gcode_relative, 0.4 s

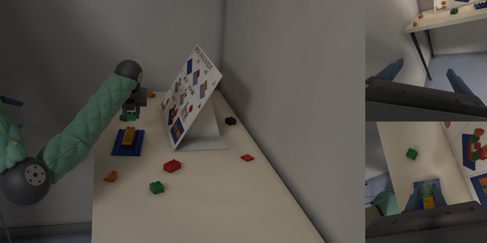R 668 -120 862, 19 44 -87, 92 -39 0, 31. L 327 241 771, 93 0 -37, -18 -88 -44, 110. Base. Camera 188 -1499 1471, 41 82 -40, 90 -43 3

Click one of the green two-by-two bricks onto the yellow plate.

T1 G91 G1 X-5.7 Y-7.5 Z-16.4 A0.1 B-0.1 C-1.7 S21.0
T2 G91 G1 X0.4 Y0.3 Z-0.3
